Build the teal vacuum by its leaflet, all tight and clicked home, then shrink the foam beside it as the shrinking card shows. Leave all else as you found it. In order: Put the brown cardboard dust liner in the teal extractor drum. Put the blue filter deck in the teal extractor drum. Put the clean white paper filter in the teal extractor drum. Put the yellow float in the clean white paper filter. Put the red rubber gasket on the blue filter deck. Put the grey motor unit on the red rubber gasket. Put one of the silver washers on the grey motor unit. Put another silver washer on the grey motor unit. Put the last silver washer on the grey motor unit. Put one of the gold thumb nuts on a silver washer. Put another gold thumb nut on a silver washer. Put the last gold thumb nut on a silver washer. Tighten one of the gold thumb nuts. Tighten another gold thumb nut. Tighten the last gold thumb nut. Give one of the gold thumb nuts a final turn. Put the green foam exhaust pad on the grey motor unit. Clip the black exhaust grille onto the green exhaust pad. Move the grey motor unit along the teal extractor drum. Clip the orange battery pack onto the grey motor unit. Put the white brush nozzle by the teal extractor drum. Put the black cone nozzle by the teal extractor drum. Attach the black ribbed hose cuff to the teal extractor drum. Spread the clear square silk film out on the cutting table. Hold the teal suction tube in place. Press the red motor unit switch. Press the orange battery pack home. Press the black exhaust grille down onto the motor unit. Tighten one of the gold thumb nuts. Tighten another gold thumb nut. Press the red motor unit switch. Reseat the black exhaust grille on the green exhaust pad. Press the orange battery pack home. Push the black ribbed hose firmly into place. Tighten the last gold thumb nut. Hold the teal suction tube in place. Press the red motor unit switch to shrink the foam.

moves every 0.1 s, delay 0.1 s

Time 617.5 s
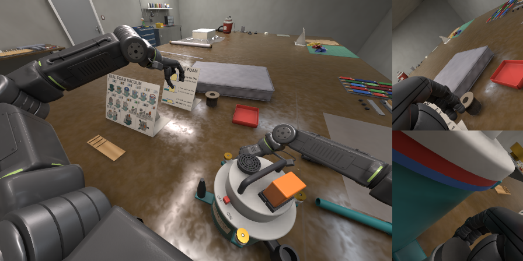C543 R549620323497600504400497495040t511510605i519563605m504563605r491536547l482535542e604562260 L480554378516597520439526425038t512486604i520435605m505435606r492466555l482467550e400536308 E528543

Rt501495499i500506500m500506500r500499501l500500501
Rt502491499i500512500m500511500r500499504l501498502
Rt501494500i501510500m501509500r500499503l500499503
Rt501497500i501505500m501505500r500499505l500499505
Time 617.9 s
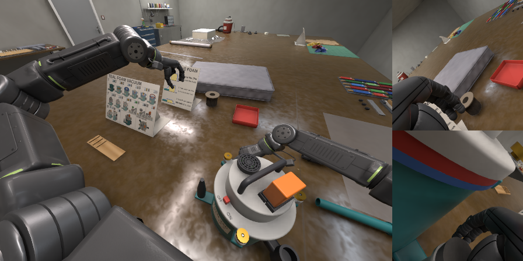C543 R549620323497600504400497495055t512504604i519571606m504571605r491535549l482534544e604562260 L480554378516597520439526425038t512486604i520435605m505435606r492466555l482467550e400536308 E528543

Rt500501500r500499504l500499504
Rr500499504
Rt500501500l501499502
hold
R500498499r500500501
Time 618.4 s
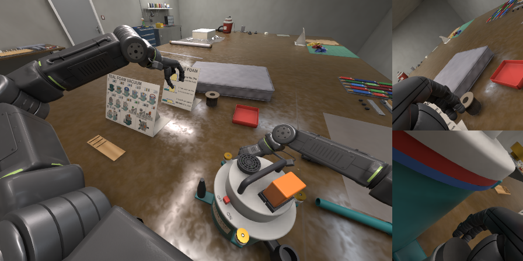C543 R549620323497600504400497495058t512504604i520574605m505574605r491534555l482532549e604562260 L480554378516597520439526425038t512486604i520435605m505435606r492466555l482467550e400536308 E528543

R500493499l500501501
R500486498
R501474498
R501465498e502481500
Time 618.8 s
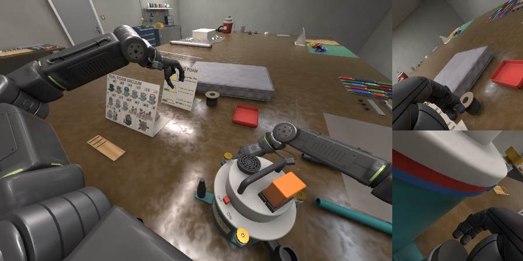C543 R548617323497600504400497496058t512504604i520574605m505574605r491534555l482533550e605561260 L480554378516597520439526425038t512486604i520435605m505435606r492466555l482467550e400536308 E528543

R501471498
R500483498
hold
hold
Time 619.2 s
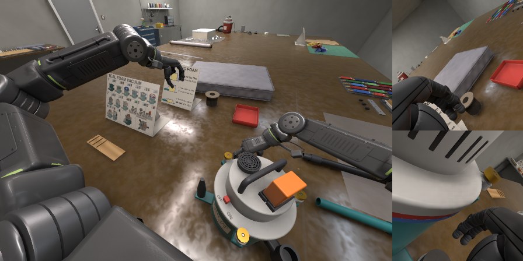C543 R549608323497600504400497495058t512504604i520574605m505574605r491534555l482533550e606555259 L480553378516597520439526425038t512486604i520435605m505435606r492466555l482467550e400536308 E528543

hold
R501474499t500498500i500502500m500502500
R501450499e500476499
R505439501500504501500i500502500m500502500e502471496
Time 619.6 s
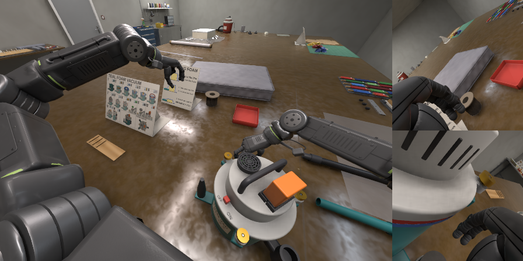C543 R549601323497600504400497496060t512503604i520575605m505575605r491534555l482533550e606552259 L480553378516597520439526425038t512486604i520435605m505435606r492466555l482467550e400536308 E528543

R510447503500509500500e502474496
R515467506499517500500e506481490
R518486508499525500500
R520501509499530500500
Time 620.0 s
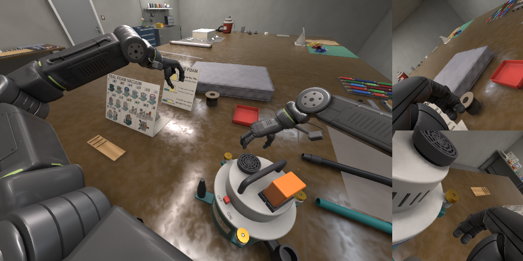C543 R552589325497600504400497509061t512502604i520576605m505576605r491534555l482533550e607546257 L480554378516597520439526425038t512486604i520435605m505435606r492466555l482467550e400536308 E528543

R522509510500532500500
R523513511500533500500
R523514511500533500500e508494487
R524515511500533500500e505492491
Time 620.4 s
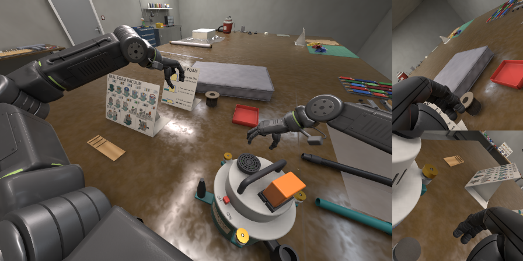C543 R560592330499600503413498550061t512502604i520576605m505576605r491534555l482533550e611543251 L480554378516597520439526426038t512486604i520435605m505435606r492466555l482467550e400536308 E528543

R524515511500532500500e503490493
R524514511500532500500e501489495
R524514511500532500500e499487497
R524514511500533500500e496485501
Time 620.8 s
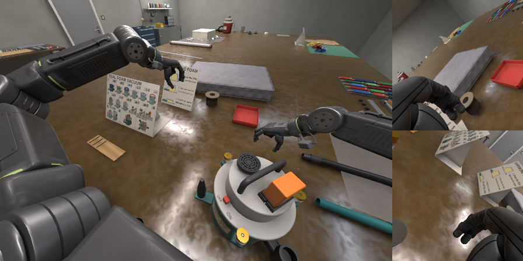C543 R569598334500600502438498579061t512502604i520576605m505576605r491534555l482533550e612539248 L480554378516597520439526425038t512486604i520435605m505435606r492466555l482467550e400536308 E528543

R524515512500533500500e493483504
R524514512500533500500e490483508
R524515512500532500500e490489510
R524514512500532500500e493500510
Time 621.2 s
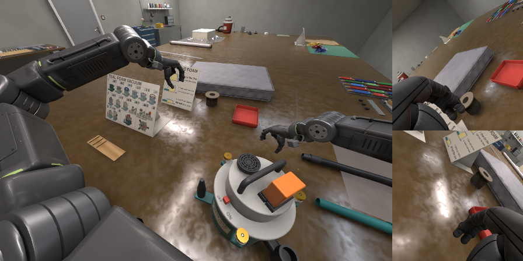C543 R577603339500600501473499596061t512502604i520576605m505576605r491534555l482533550e610534250 L480554378516597520439526425038t512486604i520435605m505435606r492466555l482467550e400536308 E528543

R524514512500533500500e492502512
R524515511500533500500e491504514
R524515512500533499500
R524515512500533499500
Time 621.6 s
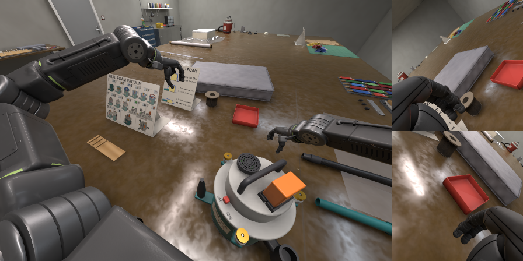C543 R584608342500600501507499600061t512502604i520576605m505576605r491534555l482533550e608535253 L480554378516597520439526425038t512486604i520435605m505435606r492466555l482467550e400536308 E528543

R524515512500533499500e491518517
R524515512500533500500e491522517
R525515511500533500500e488521519
R524515511500533500500e484518521
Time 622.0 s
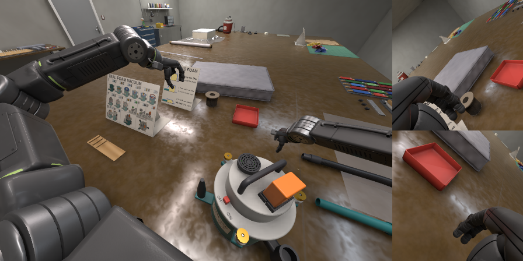C543 R592613347500600500544500590061t512502604i520576605m505576605r491534555l482533550e605539258 L480554378516597520439526425038t512486604i520435605m505435606r492466555l482467550e400536308 E528543

R524515511500533500500e480518524
R523515511500533499500
R522514510500531499500
R515510507500522499500
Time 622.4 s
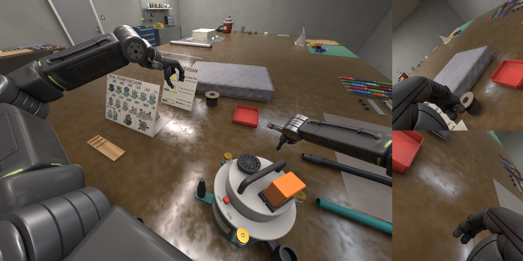C543 R600618351499600500575501566061t512502604i520576605m505576605r491534555l482533550e599545265 L480554378516597520439526425038t512486604i520435605m505435606r492466555l482467550e400536308 E528543

hold
hold
R501499498500501500500
hold
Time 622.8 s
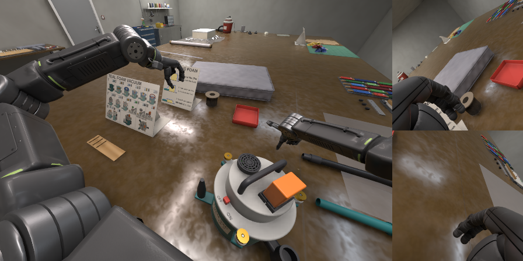C543 R603620353499600500584501555061t512502604i520576605m505576605r491534555l482533550e595549268 L480554377516597520439526425038t512486604i520435605m505435606r492466555l482467550e400536308 E528543

hold
hold
B500498501
B499493504
B498485508
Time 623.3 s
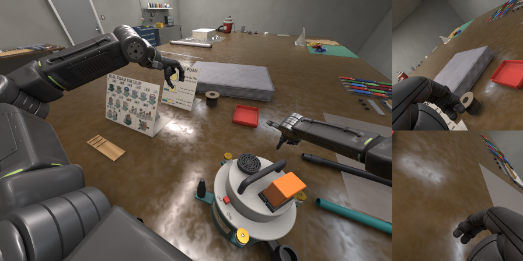C543 R603620353499600500584501555061t512502604i520576605m505576605r491534555l482533550e595549268 L480554378516597520439526425038t512486604i520435605m505435606r492466555l482467550e400536308 E528543

B497477512
B496470517
B496463521
B496456524
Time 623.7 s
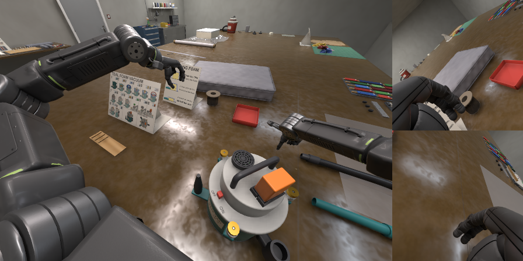C543 R604620352499600500584501555061t512502604i520576605m505576605r491534555l482533550e596549268 L481554377516597520439526425038t512486604i520435605m505435606r492466555l482467550e401536307 E528543

B495450527
B494445530
B494440533
B494436535
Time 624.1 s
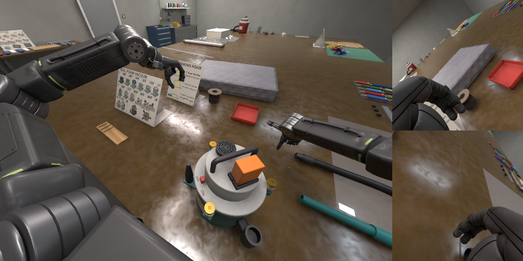C543 R604620352499600500584501555061t512502604i520576605m505576605r491534555l482533550e596549268 L481554377516597520439526425038t512486604i520435605m505435606r492466555l482467550e401536307 E528543

B493433537
B493431538
B493430539
B494430539
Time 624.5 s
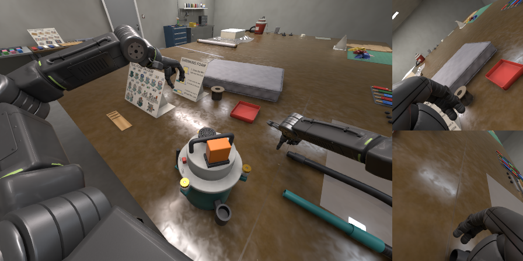C543 R604620353499600500584501555061t512502604i520576605m505576605r491534555l482533550e596549269 L480554378516597520439526426038t512486604i520435605m505435606r492466555l482467550e400536308 E528543

R500500499 B494430538
B493432538
B493434537
B494438534
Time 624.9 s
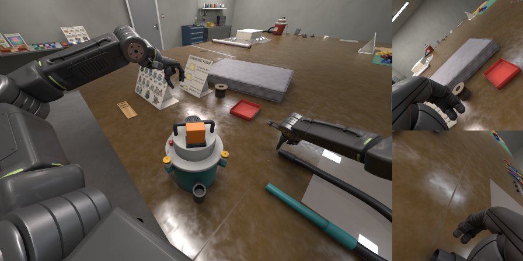C543 R603620353499600500584501555061t512502604i520576605m505576605r491534555l482533550e595549269 L480554378516597520439526425038t512486604i520435605m505435606r492466555l482467550e400536308 E528543

B494442532
B495446530
B495452527
B495458523
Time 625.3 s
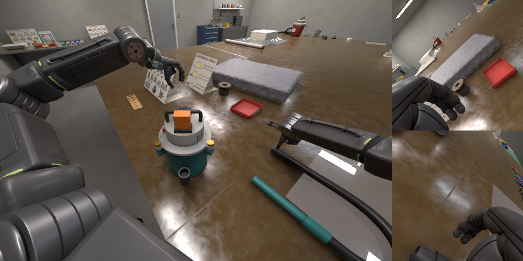C543 R603620353499600500584501555061t512502604i520576605m505576605r491534555l482533550e595549269 L480554378516597520439526426038t512486604i520435605m505435606r492466555l482467550e400536308 E527543

B496465519
B497472515
B498480511
B498487507
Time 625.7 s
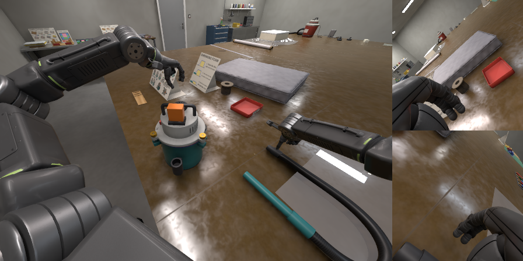C543 R603620353499600500584501555061t512502604i520576605m505576605r491534555l482533550e594549269 L480553378516597520439526426038t512486604i520435605m505435606r492466555l482467550e399536309 E527543

hold
hold
hold
hold
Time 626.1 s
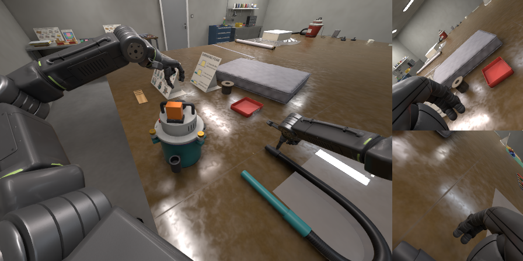C543 R603620353499600500584501555061t512502604i520576605m505576605r491534555l482533550e595549269 L480554378516597520439526425038t512486604i520435605m505435606r492466555l482467550e400536308 E527543

hold
hold
hold
hold
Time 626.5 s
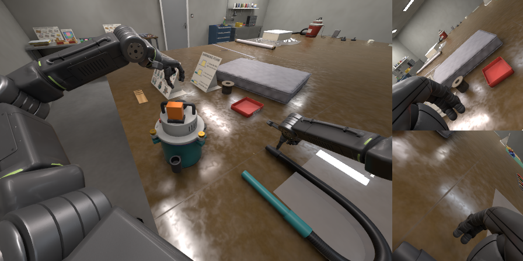C543 R603620353499600500584501555061t512502604i520576605m505576605r491534555l482533550e595549269 L480554378516597520439526425038t512486604i520435605m505435606r492466555l482467550e400536308 E528543

hold
E491500
E468500
E437500
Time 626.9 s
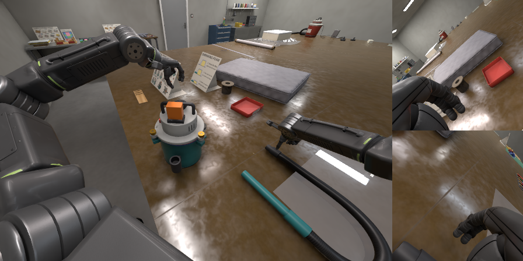C543 R602620354499600500583501555061t512502604i520576605m505576605r491534555l482533550e595549269 L479554377516597520439526425038t512486604i520435605m505435606r492466555l482467550e400536307 E527543

E413500
E407500
E424500
hold
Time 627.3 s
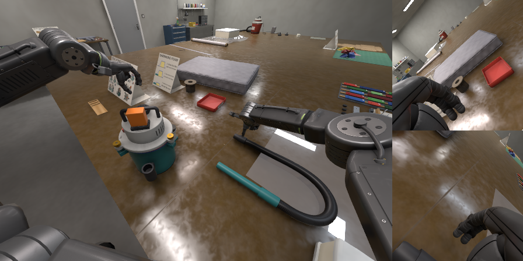C543 R559620379499600500562501578061t512502604i520576605m505576605r491534555l482533550e578549297 L434554364509597524465526410038t512486604i520435605m505435606r492466555l482467550e380536272 E509543

hold
hold
hold
hold
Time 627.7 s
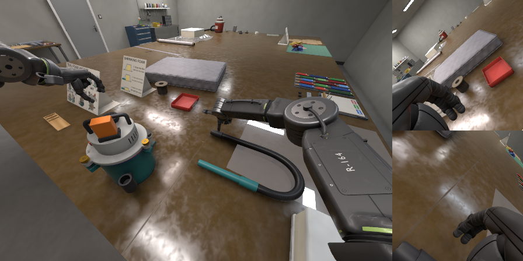C543 R535620387500600499549501587061t512502604i520576605m505576605r491534555l482533550e566549308 L414554352505597525480526406038t512486604i520435605m505435606r492466555l482467550e375536253 E500543

hold
hold
R500512497500499500500
R499525496501498500500
R498531496501497500500
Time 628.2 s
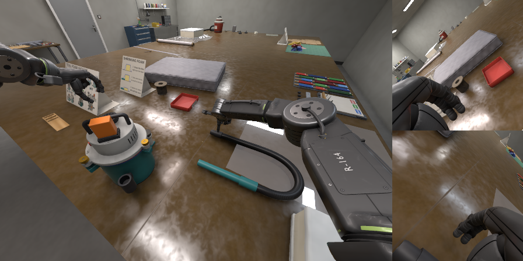C543 R534622387500600499549501587061t512502604i520576605m505576605r491534555l482533550e566549308 L414554352505597526480526406038t512486604i520435605m505435606r492466555l482467550e375536253 E500543

R499529497
R500524498
R501522498
R501521499e494520500
